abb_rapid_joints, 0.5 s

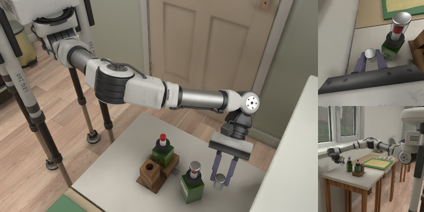R joints 10 100 -111 70 -115 104 124, 891 79 100, 31 -72 -62, -92 -38 -1, 28. Torso joints 593. Base. Camera 1055 -293 780, -51 47 -72, 68 73 -1
MoveAbsJ [9.9,100.4,-111.2,69.9,-115.4,103.8,124.1], vmax, fine, tool0;
g_MoveTo 28.0;
Set_torso [592.7];
Set_base [0.0,0.0,0.0];

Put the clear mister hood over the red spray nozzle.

MoveAbsJ [26.8,112.6,-101.2,101.4,-113.1,98.3,118.3], vmax, fine, tool0;
g_MoveTo 23.8;
Set_base [-0.2,-0.2,0.0];
